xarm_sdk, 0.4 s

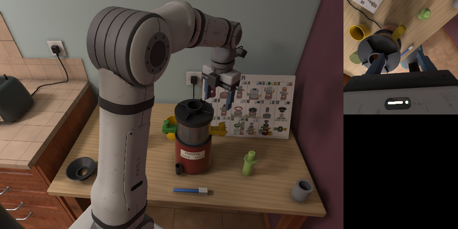R 535 -16 359, 1 1 -100, -25 -97 -1, 76. Base. Camera -56 -226 816, 64 43 -64, 53 -85 -4
arm.set_servo_cartesian([535.2, -15.9, 359.4, -179.4, -0.2, -14.7])
arm.set_gripper_position(587)
base.move(0.0, 0.0, 0.0)

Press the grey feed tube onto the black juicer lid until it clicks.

arm.set_servo_cartesian([548.9, -131.9, 317.5, -179.7, 0.1, -7.6])
